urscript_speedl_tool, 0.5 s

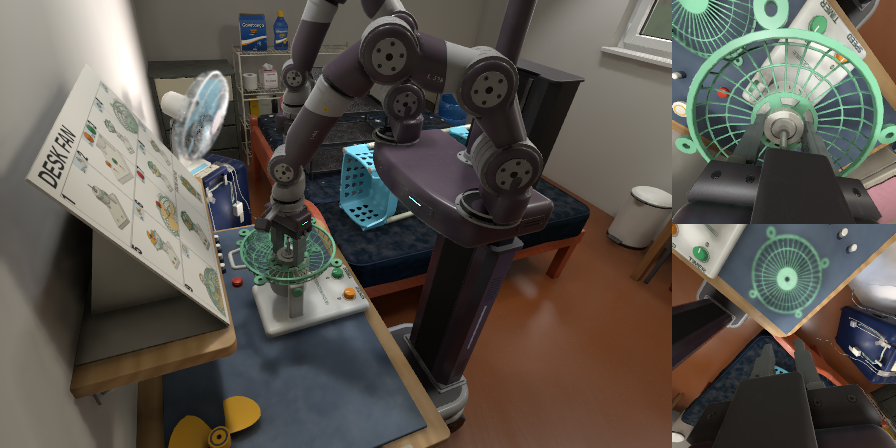R -87 472 975, 0 100 1, -97 0 24, 30. L -76 561 658, 0 100 0, 79 0 -61, 52. Base. Camera 754, 3 58 81, 100 -6 0

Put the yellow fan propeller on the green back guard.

speedl(in_tool([0.000, 0.000, 0.000, 0.00, 0.00, 0.00]), a=5) # right
rq_move(174) # right
speedl(in_tool([0.001, 0.000, 0.000, 0.00, 0.00, 0.00]), a=5) # left
rq_move(65) # left
set_base([0.000, 0.000, 0.000])
